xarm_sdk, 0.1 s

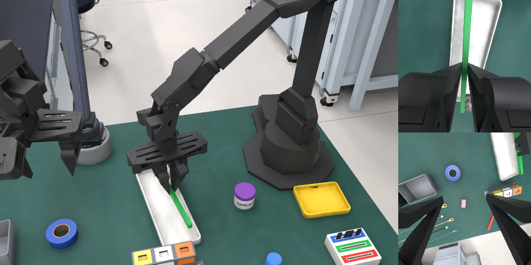R 283 6 215, -3 7 -100, 6 100 7, 66. L 192 190 64, 7 -1 -100, 37 -93 4, 7. Camera 749 205 679, -76 6 -65, 7 100 0
right.set_servo_cartesian([282.5, 6.3, 215.3, 176.2, -1.9, 176.8])
right.set_gripper_position(850)
left.set_servo_cartesian([191.7, 190.2, 63.9, 178.0, -3.6, 22.1])
left.set_gripper_position(88)

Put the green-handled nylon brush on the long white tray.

right.set_servo_cartesian([282.5, 6.3, 215.3, 176.3, -2.0, 176.8])
left.set_servo_cartesian([190.1, 190.1, 51.5, 180.9, -7.4, 18.5])
left.set_gripper_position(26)
